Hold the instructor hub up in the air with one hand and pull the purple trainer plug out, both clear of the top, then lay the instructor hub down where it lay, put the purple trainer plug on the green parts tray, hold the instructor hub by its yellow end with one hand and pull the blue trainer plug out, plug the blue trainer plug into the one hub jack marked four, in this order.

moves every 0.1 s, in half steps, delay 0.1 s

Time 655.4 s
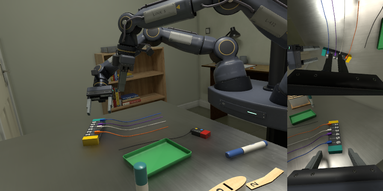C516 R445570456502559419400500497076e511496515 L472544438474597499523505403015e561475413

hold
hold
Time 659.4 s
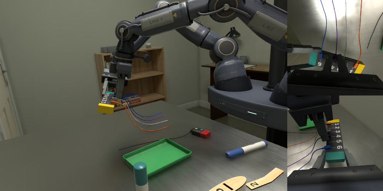C516 R461552449487557419403474497050e525472523 L468550437474597499523505403015e557481414

L494498497
L498498498
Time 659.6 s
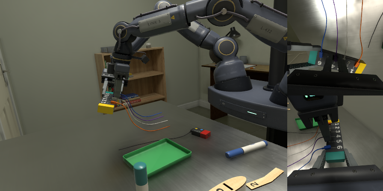C516 R461553449488557419403474497050e525472523 L467550437474597499523505403015e557482414

hold
hold
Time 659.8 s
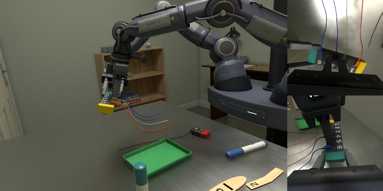C516 R461552449488557419403474497050e525472523 L466550437474597499523505403015e557483414

hold
L504498498500500500485
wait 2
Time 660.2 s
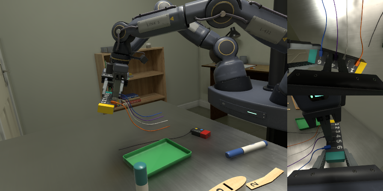C516 R461552449487557419403474497050e525472523 L466550437474597499523505403015e556483414

hold
hold
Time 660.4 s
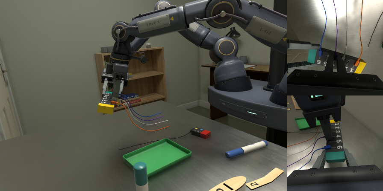C516 R461553449487557419403474497050e526472523 L466550437474597499523505403008e556483414

hold
L504496500
L504492500498500500500
L506490499
